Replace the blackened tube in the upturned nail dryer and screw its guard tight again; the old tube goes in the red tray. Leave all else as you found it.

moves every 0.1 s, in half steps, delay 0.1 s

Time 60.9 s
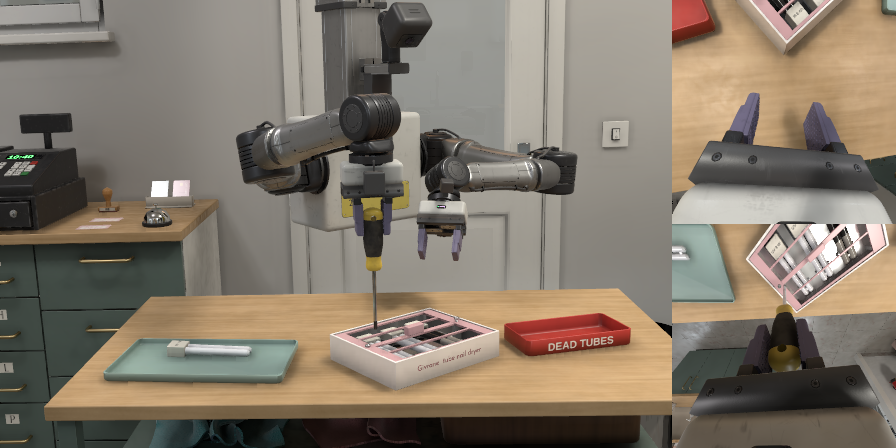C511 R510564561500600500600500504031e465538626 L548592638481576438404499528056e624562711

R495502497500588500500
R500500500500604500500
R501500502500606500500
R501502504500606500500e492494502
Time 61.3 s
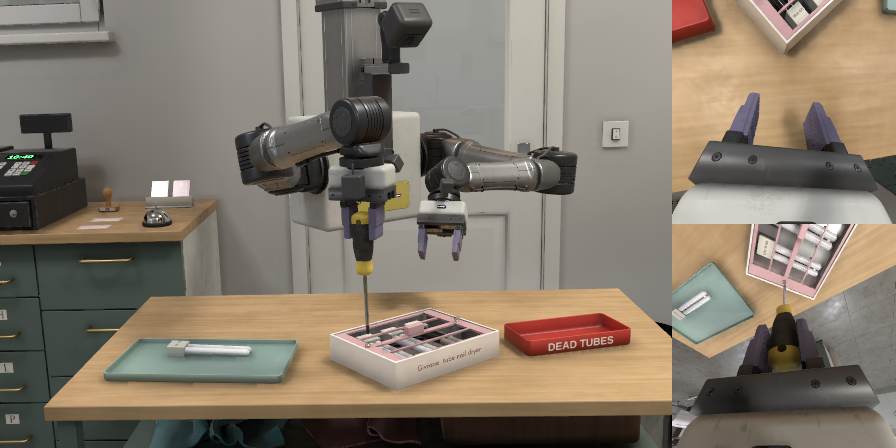C511 R509565560500600500582500443031e464539626 L548592638481576438404499528056e624562711

R501502502500606500500
R501500502500608500500
R501502502500608500500
R502502501500608500500
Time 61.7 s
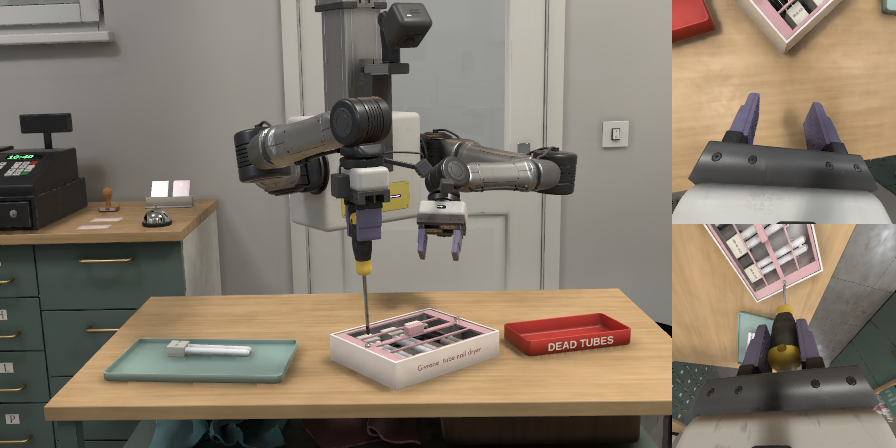C511 R509565561500600500515500401031e463538626 L548592638481576438404499528056e624562711

R502502501500606500500
R502502501500606500500
R500500500500606500500
R502500499500608500500
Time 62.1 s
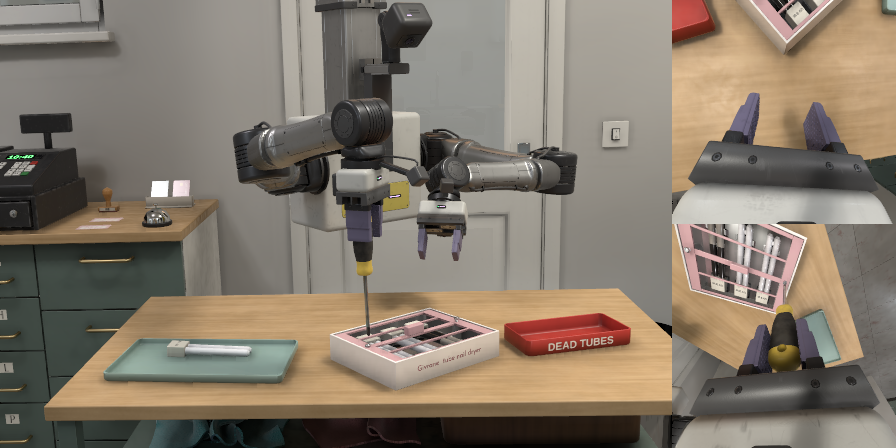C511 R509566561500600500432500427031e463538626 L548592638481576438404499528056e624562711

R502502499500608500500
R502502499500608500500
R502500499500608500500
R501500498500608500500
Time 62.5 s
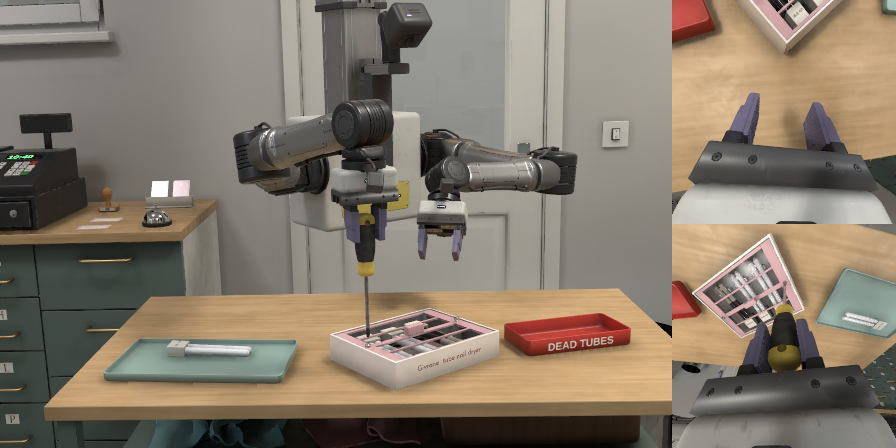C511 R510566561500600500401500489031e464538626 L548592638481576438404499528056e624562711

R501502498500606500500
R501502498500606500500
R499502498500608500500
R499500498500608500500
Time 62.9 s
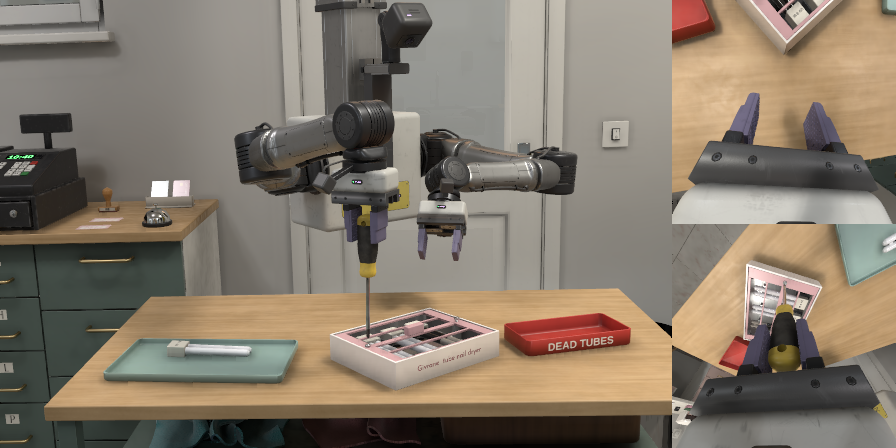C511 R510566561500600500423500564031e464539626 L548592638481576438404499528056e624562711

R499500498500606500500e501492502
R499500498500608500500
R499500498502608499500
R500502500502606499500
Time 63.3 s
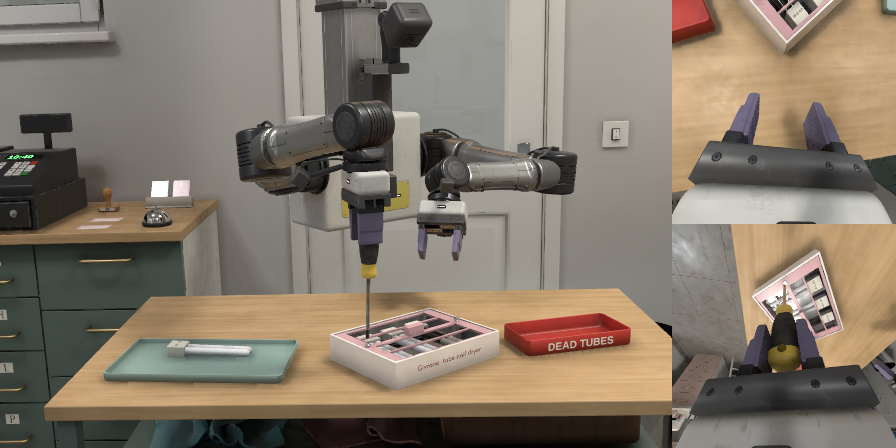C511 R510566560500600500494500600031e465538626 L548592638481576438404499528056e624562711

R498502501500600500500
R498502499500562500500
R498500499500522500500
R500498500500504500500
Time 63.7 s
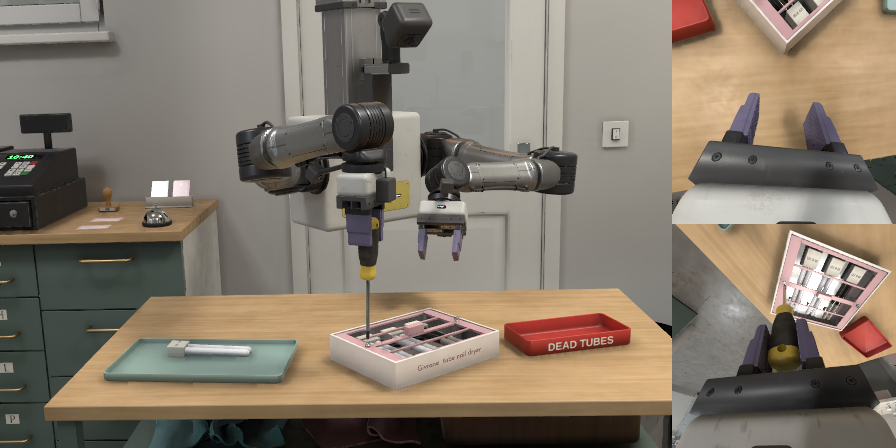C511 R509567560500600500549500587031e465538626 L548593638481576438404499528056e624562711

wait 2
R500500500
hold
R502506499
R502510499
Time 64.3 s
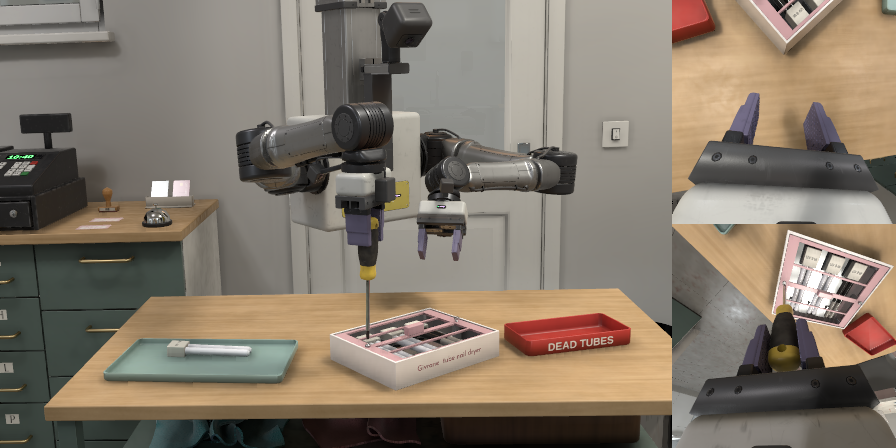C511 R510567560500600500550500587031e464538626 L548592638481576438404499528056e624562711

R500510500
R500508500
R500510500
R500510500500492500500
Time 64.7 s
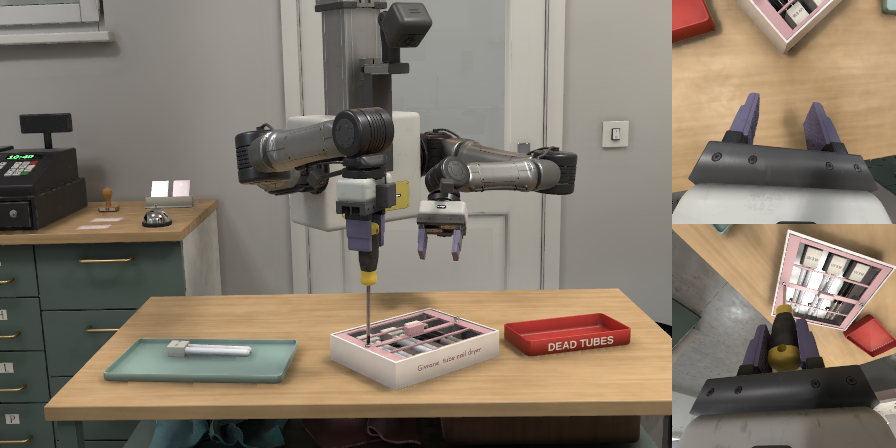C511 R510570560500600500550500587031e464539626 L548592638481576438404499528056e624562711

R500508500500456500500
R502508501500416500500
R502508501500396500500
R501508502500390500500
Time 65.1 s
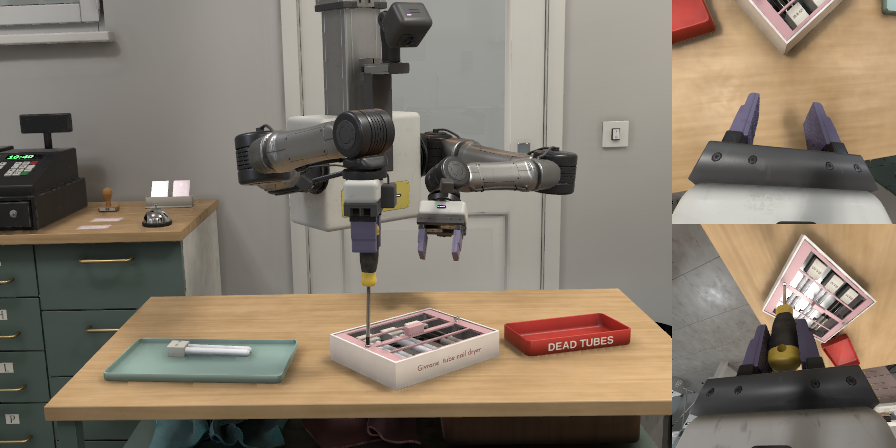C511 R510570560500600500500500600031e464539626 L548592638481576438404499528056e624562711

R501508502500390500500
R501508502500390500500
R501508502499390498500
R499506502499390498500
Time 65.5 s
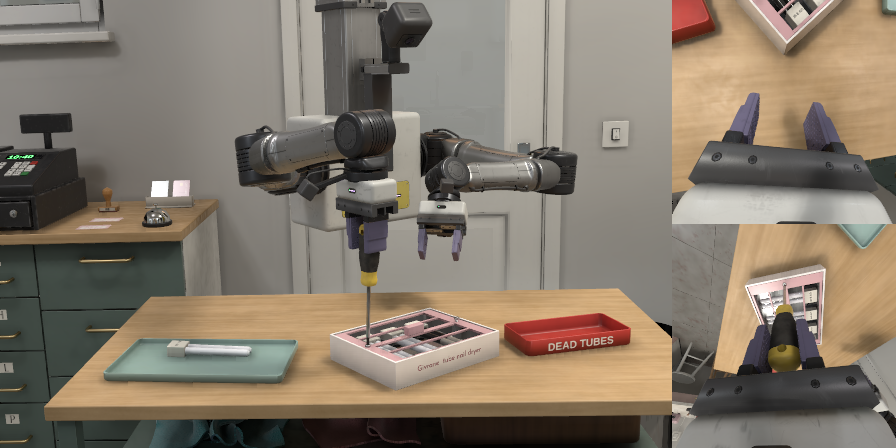C511 R510570561500600501427500568031e464540626 L548593638481576438404499528056e624562711

R499506502499390498500
R501506502498392501500
R501506502498392501500
R498506501499390498500
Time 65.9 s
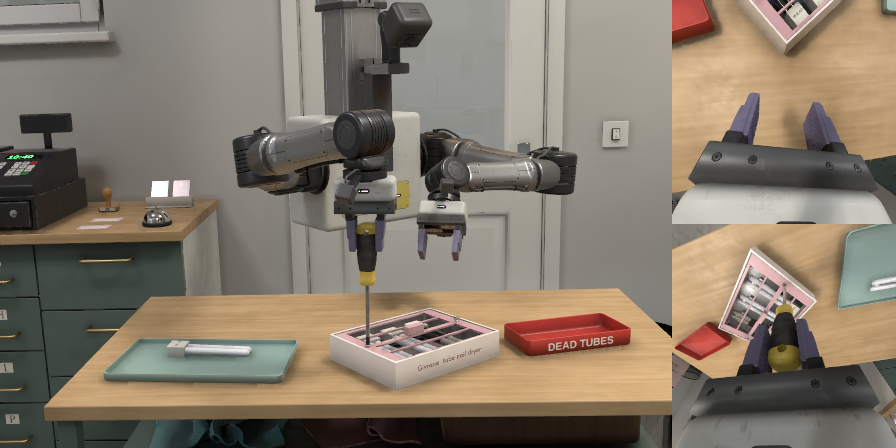C511 R510570561499600500401499483031e463540626 L548592638481576438404499528056e624562711

R498506501499390498500
R498506501499392498500
R498506501499390498500
R498506499499390498500
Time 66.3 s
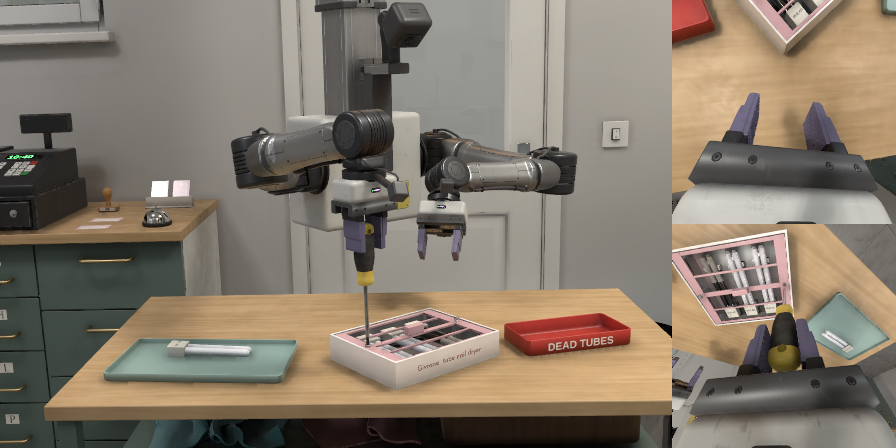C511 R509570561500600500445500417031e462541626 L548592638481576438404499528056e624562711

R499506498499390498500
R499506498499392498500e496496501
R500506500499390498500
R500506500499390498500
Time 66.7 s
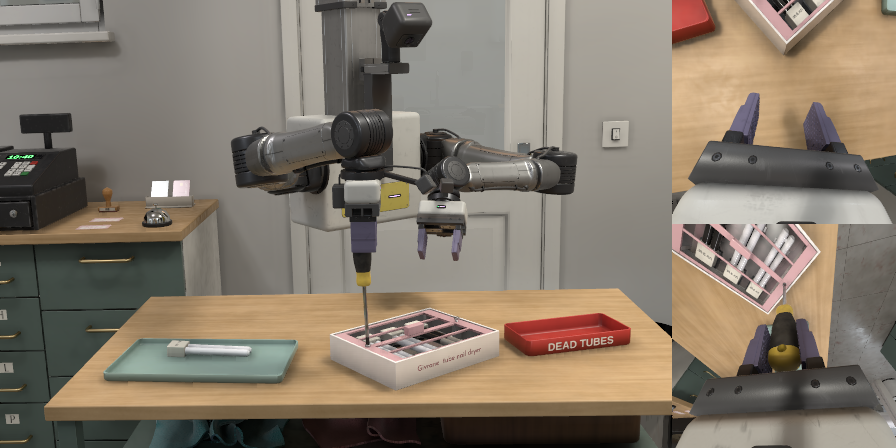C511 R509570561500600500513500401031e462540626 L548592638481576438404499528056e624562711

R501506498499390498500
R501506498499392498500
R501506498499392498500
R501506498499390498500
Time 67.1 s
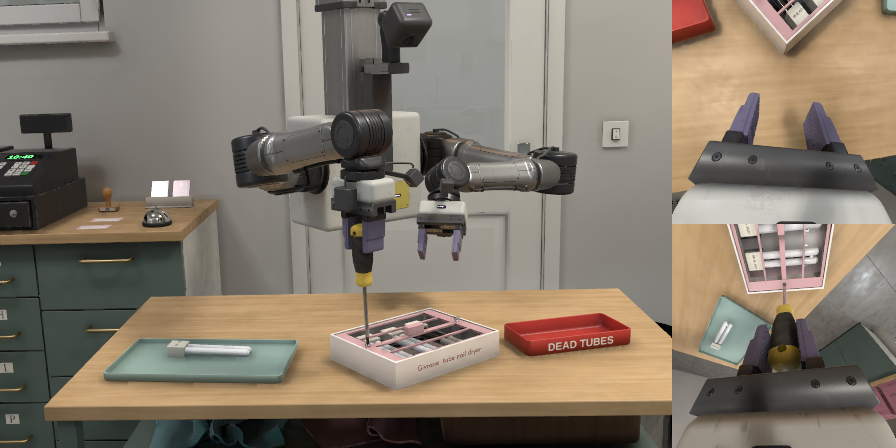C511 R509570560500600500586500449031e463540626 L548592638481576438404499528056e624562711

R502506499499390498500
R502506499500390500500
R504506499500390500500
R502506499500398500500
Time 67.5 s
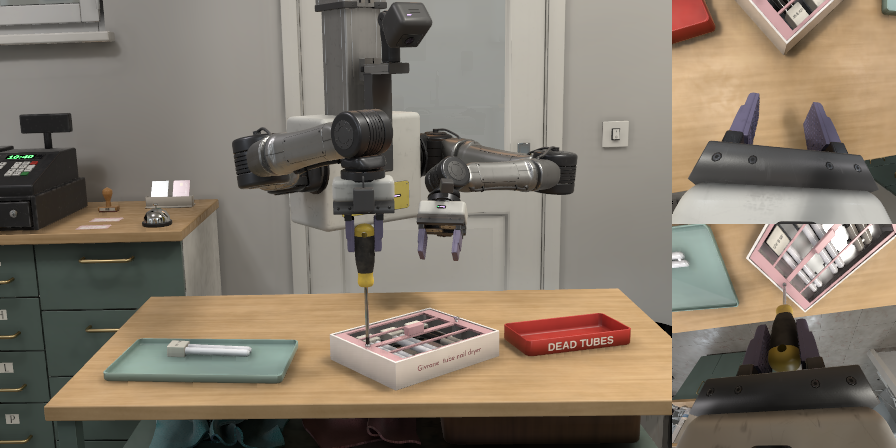C511 R509570560500600500598500519031e463541626 L548592638481576438404499528056e624562711

R502506499499436498500
hold
R500506500500496500500
hold
